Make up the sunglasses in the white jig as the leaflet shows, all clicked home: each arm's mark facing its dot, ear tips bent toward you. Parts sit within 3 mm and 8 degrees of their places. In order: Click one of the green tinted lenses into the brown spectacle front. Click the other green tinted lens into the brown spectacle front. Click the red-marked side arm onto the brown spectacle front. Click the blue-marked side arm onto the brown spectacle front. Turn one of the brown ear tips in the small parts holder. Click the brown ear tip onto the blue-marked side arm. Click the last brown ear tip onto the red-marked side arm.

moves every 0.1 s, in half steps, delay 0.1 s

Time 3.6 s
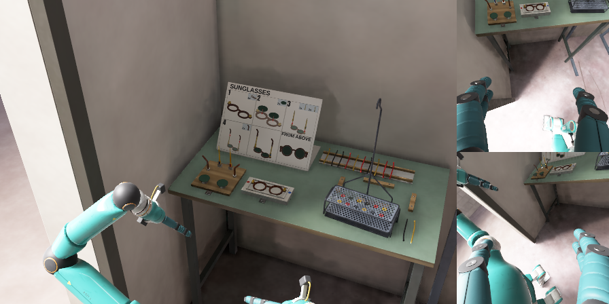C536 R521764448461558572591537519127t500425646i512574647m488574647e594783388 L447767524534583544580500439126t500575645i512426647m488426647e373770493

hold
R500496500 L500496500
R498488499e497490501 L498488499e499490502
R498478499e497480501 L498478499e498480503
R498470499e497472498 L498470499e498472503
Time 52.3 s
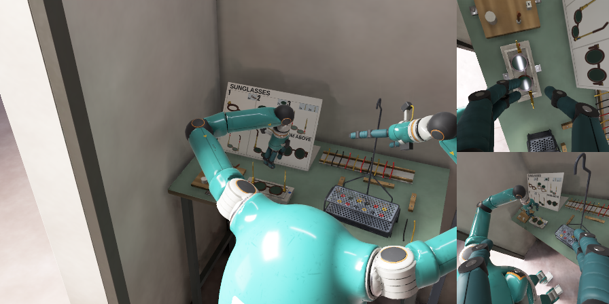C536 R597710545452558566587537532127t500425646i512574647m488574647e669731479 L534792633492597525564486576037t500528646i512474647m488473646e466737600

L415492546507446476500
L414496548490446479500
L421498548475448483500
L427500547466450489500
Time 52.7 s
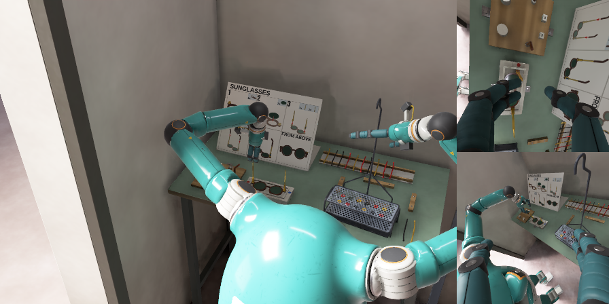C536 R597710544452558566587537532127t500425646i512574647m488574647e669731479 L516791643499596528526473593037t500528646i512474647m488473646e451732590

L434508544463454494500e521512519
L439520540463458497500
L459538525476472500500
L479558513489486502500
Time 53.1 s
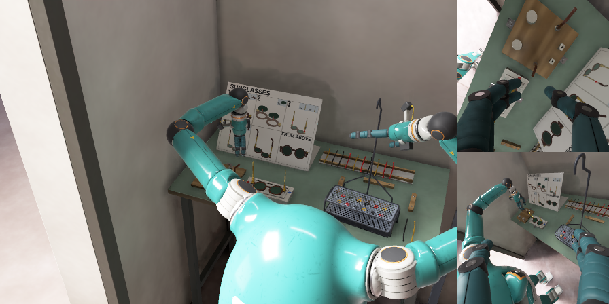C536 R597710545452558566587537532127t500425646i512574647m488574647e669730479 L501793652499600501491499600037t500528646i512474647m488473646e455734593

L492562504496494502500
L497562501
L500560500
L502558501
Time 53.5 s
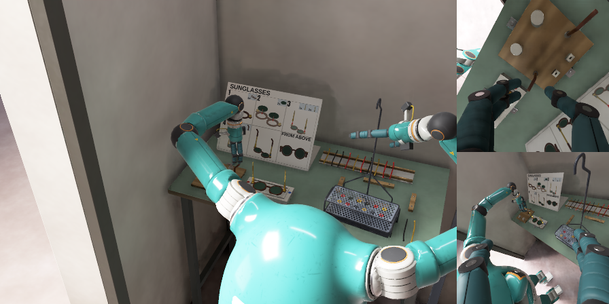C536 R597710545452558566587537532127t500425646i512574647m488574647e669731479 L499806653498600495484505599037t500528646i512474647m488473646e457739595

L500552500
L500542500
L499524502
hold
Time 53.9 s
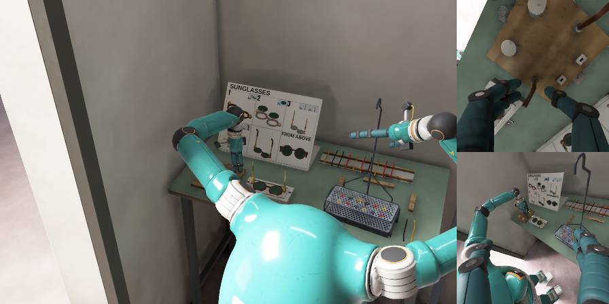C536 R597710545452558566587537532127t500425646i512574647m488574647e669731479 L499817653498600495484505599037t500528646i512474647m488473646e457743596

hold
hold
L503506499t500495500i500505500m500504500
L504512501502498501500
L504510501t500495500i500505500m500504500
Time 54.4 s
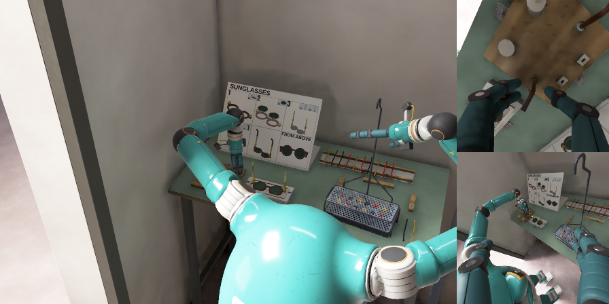C536 R597710545452558566587537532127t500425646i512574647m488574647e669731479 L499818654498600495484504599035t500526646i512474647m488474646e457744596

Lt500495500i500505500m500504500
L500500500t500495500i500505500m500504500
Lt500495500i500505500m500504500
Lt500495500i500505500m500504500
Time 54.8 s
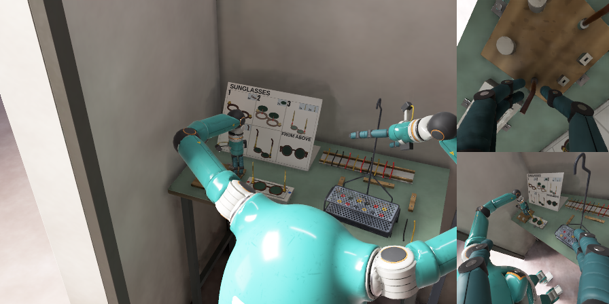C536 R597710545452558566587537532127t500425646i512574647m488574647e669731479 L499820654497600496483504598023t500520646i512481647m488479646e458744597

Lt500495500i500505500m500504500
Lt500495500i500505500m500504500
Lt500495500i500505500m500504500
Lt500495500i500505500m500504500
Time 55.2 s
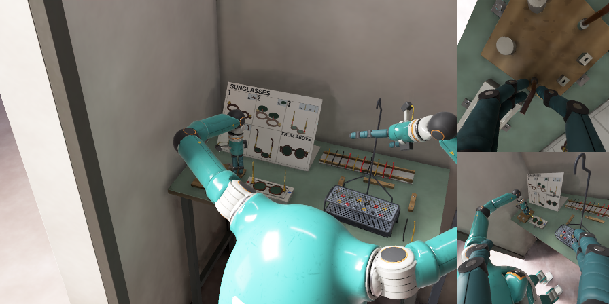C536 R597710545452558566587537532127t500425646i512574647m488574647e669731479 L499820654497600496483504598011t500514646i512487647m488484646e458744597

Lt500495500i500506500m500504500
Lt500499500i500506500m500504501
Li500501499m500504500
Lm500505500
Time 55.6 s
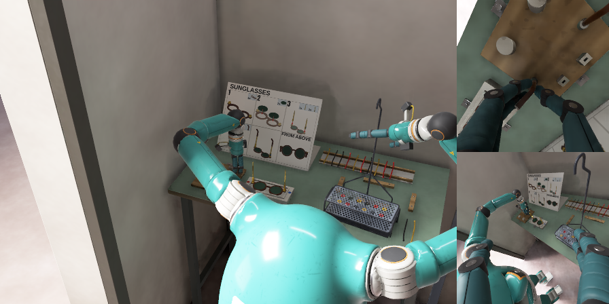C536 R597710545452558566587537532127t500425646i512574647m488574647e669731479 L499820654497600496483504598003t500510646i512491648m488488647e458744597

Lt500500499i500500499m500506500
Lm500505500
Lt500496498i500503499m500501499
Lt500495499m500501499
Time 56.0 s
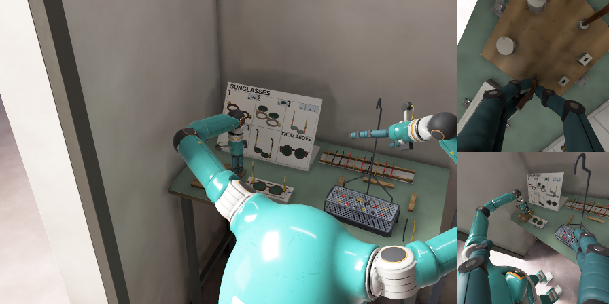C536 R597710545452558566587537532127t500425646i512574647m488574647e669731479 L499820654497600496483504598002t500511646i512491647m488494647e458744597

Lt500499500i500501500m500499500
Lt500502501i500499500m500498501
Lt500504500i500497500m500496501
Lt500505500i500496500m500495501
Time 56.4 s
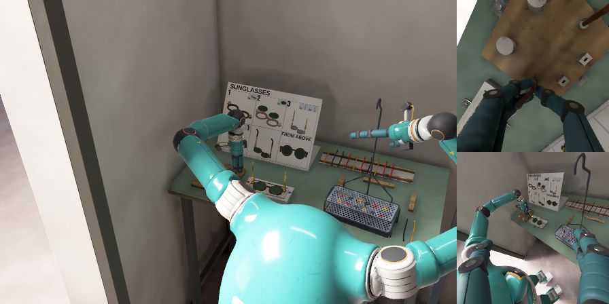C536 R597710545452558566587537532127t500425646i512574647m488574647e669731479 L499820654497600496483504598001t500510646i512491647m488494646e458744597

Lt500505500i500495500m500495500
Lm500493500
Lm500495500
Lm500497500
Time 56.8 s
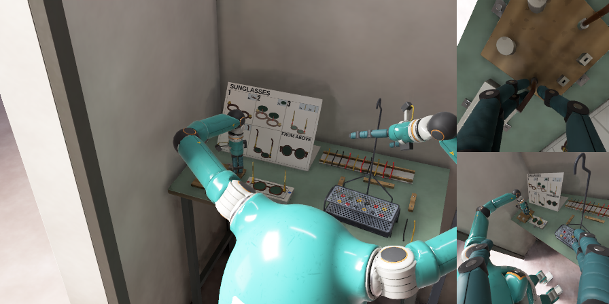C536 R597710545452558566587537532127t500425646i512574647m488574647e669731479 L499820654497600496483504598012t500516646i512486647m488488647e458744597

hold
hold
hold
L501500498499526497500t500494500i500506500m500506500
L499500497499546497500
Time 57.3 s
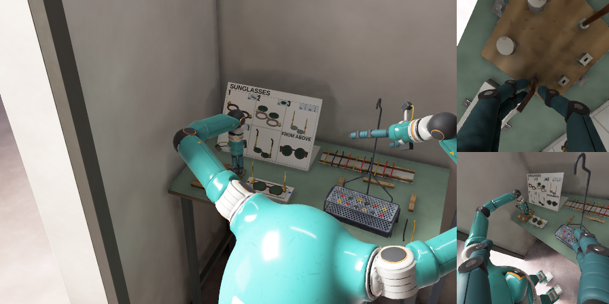C536 R597710545452558566587537532127t500425646i512574647m488574647e669731479 L499820654497600496485504599014t500516646i512485647m488485647e458744597

L499500497500534500500t500494500i500506500m500506500
Lt500494500i500506500m500506500
L500500500500502500500t500499499i500503499m500503499
Lt500496498i500503498m500502498
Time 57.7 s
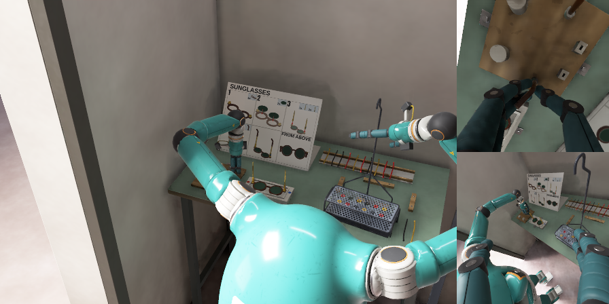C536 R597710545452558566587537532127t500425646i512574647m488574647e669731479 L499820653497600496506504600001t500510646i512491648m488493647e457744596

Lt500493496i500506497m500503498
Lt500492496i500506497m500504498
L500500500
Lt500493497i500507497m500503499
